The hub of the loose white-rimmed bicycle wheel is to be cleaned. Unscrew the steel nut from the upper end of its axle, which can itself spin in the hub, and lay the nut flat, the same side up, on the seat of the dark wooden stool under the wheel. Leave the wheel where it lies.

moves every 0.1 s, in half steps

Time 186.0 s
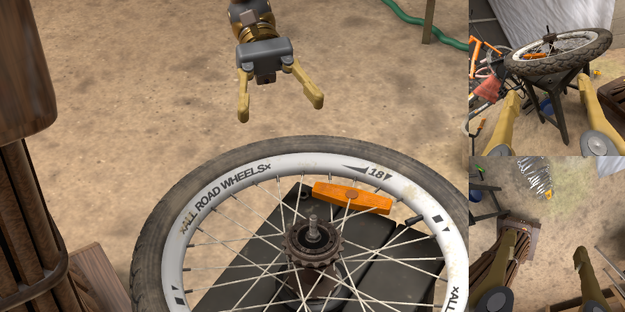C544 R397629290500600500413500451100e369518340 L506690471521517404402500479100e478608514

done
